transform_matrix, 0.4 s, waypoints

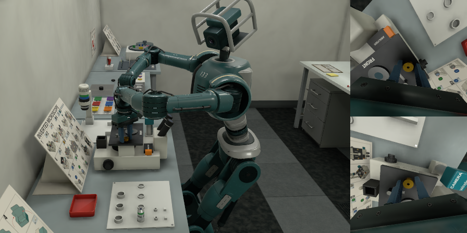R 453 -92 160, 1 0 -100, -89 -46 -1, 33. L 454 80 160, -1 0 -100, 74 67 -1, 33. Base. Camera 367 1456 847, -8 -92 -39, -100 8 3
right matrix: 0.455 -0.890 0.012 0.453 -0.890 -0.455 0.004 -0.092 0.002 -0.013 -1.000 0.160; gripper: 0.033
left matrix: -0.668 0.744 -0.008 0.454 0.744 0.668 -0.003 0.080 0.003 -0.008 -1.000 0.160; gripper: 0.033
base: 0.000 0.000 0.000

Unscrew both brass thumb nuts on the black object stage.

right matrix: 0.457 -0.889 0.013 0.453 -0.889 -0.457 0.006 -0.092 0.000 -0.014 -1.000 0.160; gripper: 0.016
left matrix: -0.668 0.744 -0.008 0.453 0.744 0.668 -0.003 0.079 0.003 -0.008 -1.000 0.160; gripper: 0.015
